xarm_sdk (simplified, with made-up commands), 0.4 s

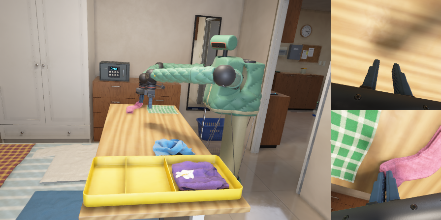R 733 -96 56, 8 -5 -100, 80 60 3, 4. L 700 347 138, 0 1 -100, 1 100 1, 26. Base. Camera 855 1826 546, -17 -95 -28, -99 16 7
right.set_servo_cartesian([733.0, -95.7, 55.9, 178.1, 5.0, 127.0])
right.set_gripper_position(33)
left.set_servo_cartesian([699.6, 347.4, 137.9, 179.7, 0.1, 179.5])
left.set_gripper_position(203)
base.move(0.0, 0.0, 0.0)

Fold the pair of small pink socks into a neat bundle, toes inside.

right.set_servo_cartesian([749.0, -74.7, 82.1, 182.5, 9.1, 135.5])
right.set_gripper_position(42)
left.set_servo_cartesian([700.2, 347.5, 137.4, 179.6, 0.1, 179.4])
base.move(0.0, 0.1, 0.0)
